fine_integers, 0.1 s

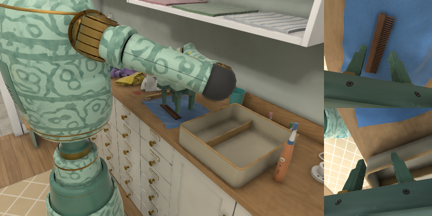R 377 -221 121, 1 -1 -100, 99 -14 1, 48. L 443 -41 54, 0 0 -100, 100 -9 0, 42. Base. Camera -200 -851 600, 52 70 -49, 81 -58 3
37689,-22093,12109,23660,20498,30,4818,44324,-4100,5389,-23221,-21154,68,4212,0,0,0

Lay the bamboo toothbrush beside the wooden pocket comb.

37684,-22079,12117,23657,20496,27,4818,44485,-3307,5899,-22178,-22241,70,4212,-1,9,0
